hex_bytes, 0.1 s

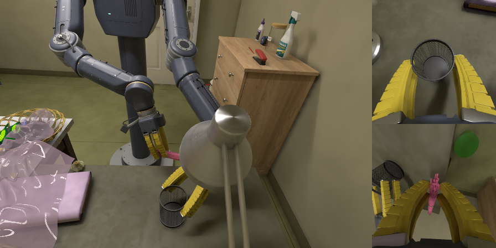R -50 509 500, 33 90 -28, 5 28 96, 17. L 9 518 321, -59 68 -43, -58 0 81, 77. Camera 588, 4 59 81, 100 -7 0

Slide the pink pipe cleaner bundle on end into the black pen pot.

80679C77984E841726FE5800800800800800800540
